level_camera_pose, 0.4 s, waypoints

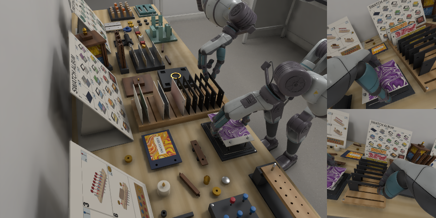R 192 542 806, 0 95 -31, -100 -3 -8, 0, tips 21 45 153, 24 72 155, 9 55 93. L 228 589 557, -5 98 18, 95 -1 31, 99, tips 20 3 154, 30 -116 155, 6 -115 154. Base. Camera 650, 0 67 74, 100 1 0
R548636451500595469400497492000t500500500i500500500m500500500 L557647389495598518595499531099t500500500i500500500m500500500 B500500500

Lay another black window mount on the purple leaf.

R548636451500595469400497492001t500503500i500494500 L557654389496598519595498531084t501485502i499512501m500503500
